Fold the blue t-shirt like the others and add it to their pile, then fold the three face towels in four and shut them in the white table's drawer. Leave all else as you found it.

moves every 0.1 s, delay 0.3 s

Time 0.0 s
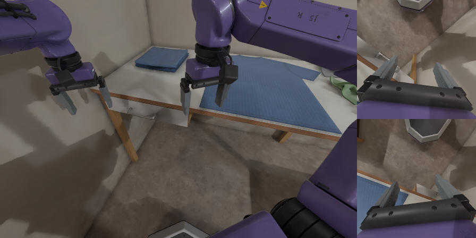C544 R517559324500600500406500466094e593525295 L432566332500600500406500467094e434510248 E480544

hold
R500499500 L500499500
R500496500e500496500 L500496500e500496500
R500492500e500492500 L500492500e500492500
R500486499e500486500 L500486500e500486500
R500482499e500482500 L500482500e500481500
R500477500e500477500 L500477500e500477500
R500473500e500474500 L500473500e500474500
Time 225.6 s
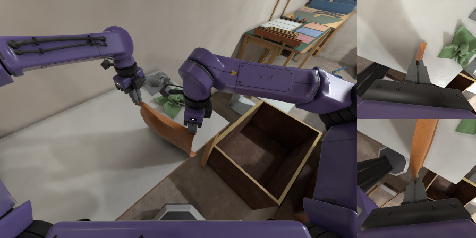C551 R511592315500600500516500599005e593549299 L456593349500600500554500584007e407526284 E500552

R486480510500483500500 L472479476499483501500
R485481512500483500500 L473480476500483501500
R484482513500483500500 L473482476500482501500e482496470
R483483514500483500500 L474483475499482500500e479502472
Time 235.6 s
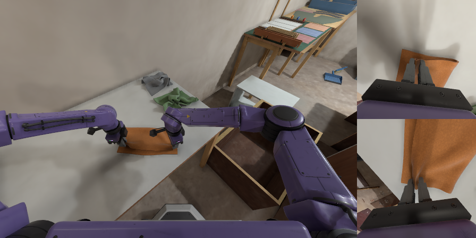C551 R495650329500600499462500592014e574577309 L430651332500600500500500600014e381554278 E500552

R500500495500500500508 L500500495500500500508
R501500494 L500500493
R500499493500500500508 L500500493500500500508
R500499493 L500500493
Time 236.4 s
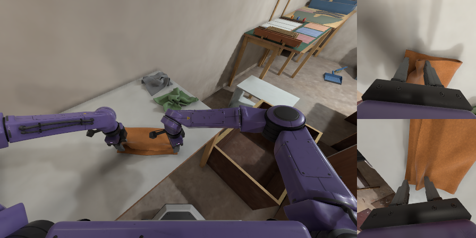C551 R494650326500600500462500592040e575577309 L430651329500600500500500600040e380554276 E500552

R500479498 L500479498
R501470500 L500471500
R501468500 L501468500
R500475500 L501475500
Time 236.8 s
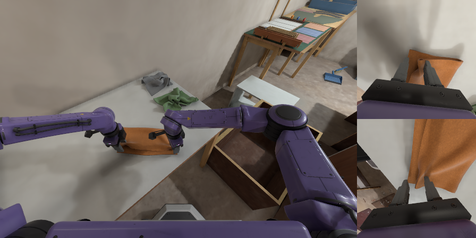C551 R494648325499600500462500592040e575576309 L430648327500600500500500600040e378553274 E500552

R500486499 L500486500
hold
hold
L500500500
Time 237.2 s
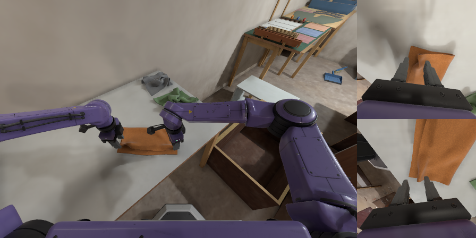C551 R495638325499600500462500592040e576571309 L430639327500600500500500600040e377550271 E500552

hold
hold
hold
hold
hold
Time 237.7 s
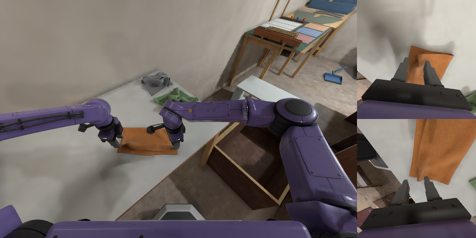C551 R495638325500600499462500592040e576570309 L430638327500600500500500600040e377550271 E500552

R500500500501498500500 L501499499500496500500e498503499
R499500499501495500500 L501499498500493500500
R499500498500491500500 L501500497500488500500
R498500497500488500497 L500500497500484500500
R498500497500487500500 L500500497500482500500
R498500497500486500500 L500500497500481500497
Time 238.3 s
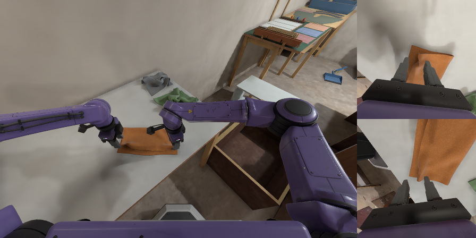C551 R494638324500600500459500591040e576570309 L430638327500600500495500600040e377550270 E500552

R498500498500486500500 L501501496500481500500
R498501498500486500500 L500501496500480500500
R499501498500486500500 L500501497500480500500
R499502497500486500500 L500501497500481500500
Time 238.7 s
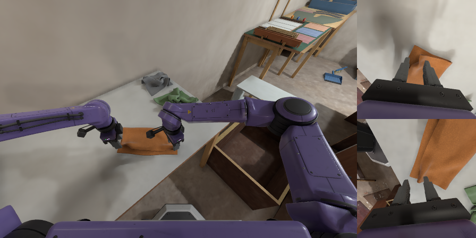C551 R494638323500600500446500584037e575569309 L430638326500600500475500597037e377550270 E500552

R499501497500486500500 L501501498500481500500e500499499
R498501497500486500500 L501501497500481500500
R498501497501486500500 L500501497500480500500
R498502498501486500497 L500501497500481500500
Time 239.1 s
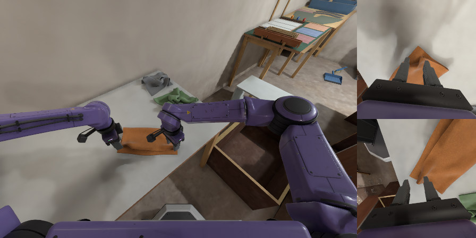C551 R493639323500600500433500574037e575568309 L430639325500600500454500589037e378548270 E500552

R499502498500486500497 L500501498500481500500
R499502498500486500500 L500502498500481501497
R500502498500486500500 L500502498500480500500
R499502498500486500500 L500503498500481500500e501497501
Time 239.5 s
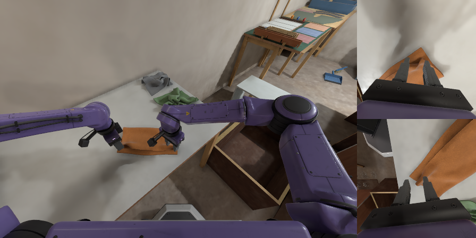C551 R493639322500600501422499562034e574567309 L430639324500600500435500576037e378547269 E500552

R499503498500485500500e500501500 L500503499500481500500
R499504498500485500500 L500504499500481500500
R499506498500485500500 L499505499500480500500
R500506498500485500500 L500505499500480500500
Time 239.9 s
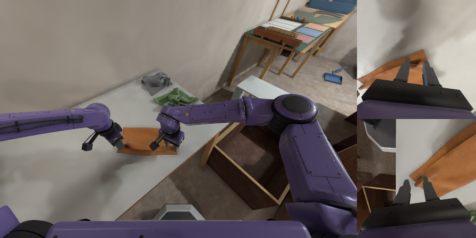C551 R492640321500600500413500549034e574567309 L430640323500600500420500560034e379546269 E500552

R499506498500485500500 L500506498500481500500
R499507498500485500500 L500507498500481500500
R499508499500485500500 L500508498500481500500
R500509499500485500500 L500508499500481500500e503499505
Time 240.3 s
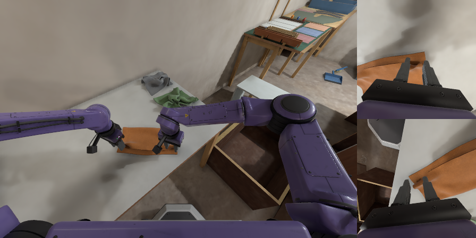C551 R492641321500600500405500532034e573567309 L430641323500600500408500540034e379544270 E500552

R500509499500484500500 L500509499500481500500e502500505
R500509498500485500497 L500509499500481500497e502500505
R499508499500487500500 L499508499500484500500
R500506499500490500500 L500507499500487500500
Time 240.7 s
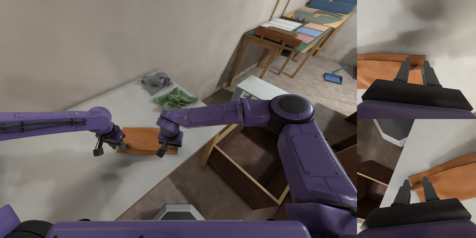C551 R492644320500600500401500516034e573567309 L430644322500600500402500519034e381543272 E500552

hold
hold
R500500500 L500500500
hold
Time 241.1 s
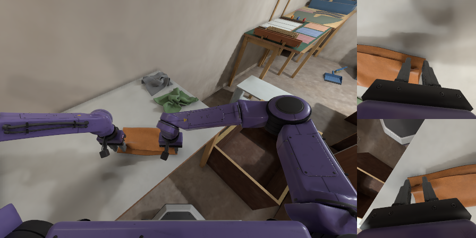C551 R492647320500600500400500501031e572568309 L430647322500600500400500501031e382543273 E500552

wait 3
R500503500 L500503500
R501507500 L500506501
R501510501 L499509501
R501510502 L499510501
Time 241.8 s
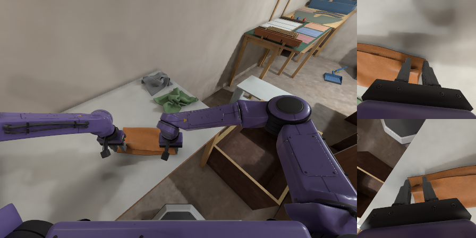C551 R492647320500600500400500500031e572568309 L430647322500600500400500499031e382543273 E500552

R501510502 L499510501500499500500
R501509501 L500510501
R501507500 L500507501
hold
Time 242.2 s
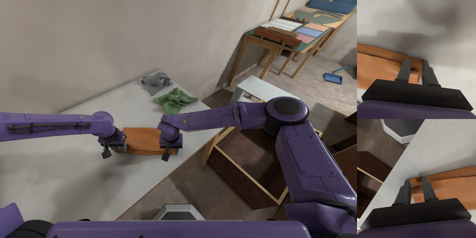C551 R492650320500600500400500500031e572569309 L430650322500600500400500499031e382544275 E500552

R500501500
hold
hold
R500501500 L500501500
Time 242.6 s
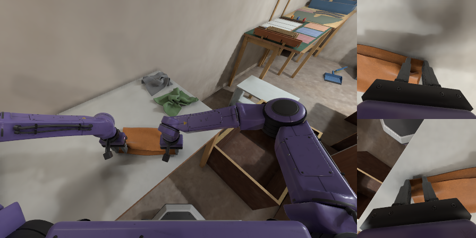C551 R492652321500600500400500500031e571571309 L430652323500600500400500499031e383545276 E500552

R500504500 L500504500
R500506500 L500505500
R500506500 L500505500
R500505500 L500504500
L500504500
R500504500 L500504500
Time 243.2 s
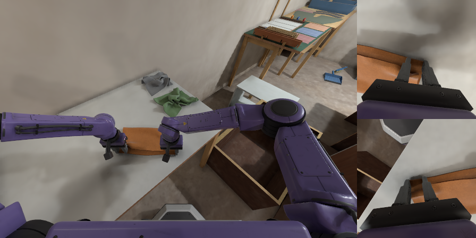C551 R492653321500600500400500500031e571571309 L430653323500600500400500499031e383545277 E500552

hold
R500503500
hold
R500503500500499499494 L500502500500500500495
R499503500 L501503500
R498503500500500500495 L502503500500500500490
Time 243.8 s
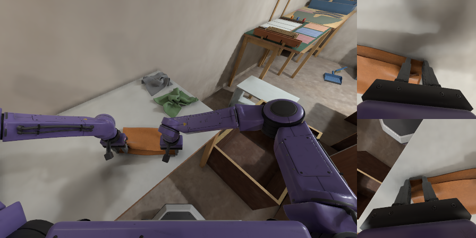C551 R492654321499600501400499500031e571572310 L429654323500600500400500499031e383545278 E500552

R497503500499500500500 L503503500
R497503500499500500494 L503503500499500500496
R497503500 L503502500
R497503500500500500495 L503503500499500500494
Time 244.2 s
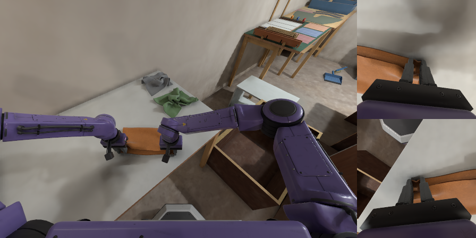C551 R491654321499600501400499499021e570571310 L430654323500600501400500499019e384545278 E500552

R496503500 L503503500
R497503500500500500497 L503503500500500500497
R496503500 L503503500
R497503500 L503503500
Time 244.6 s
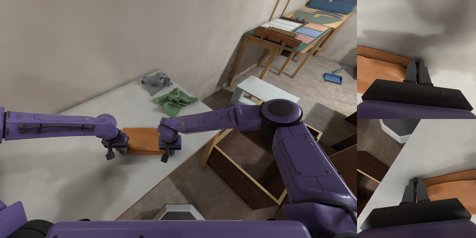C551 R490654321499600501400499499010e570572310 L431654323500600500400500499009e384545279 E500552

R497504500 L503503500
R497503500 L503503500
hold
hold
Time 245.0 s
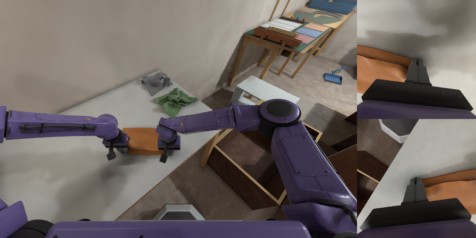C551 R489654321499600501400499499005e569572310 L432654323500600501400500499005e385545279 E500552

hold
R499504500
hold
hold
R499503500
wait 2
R500497503499500500500 L500497500
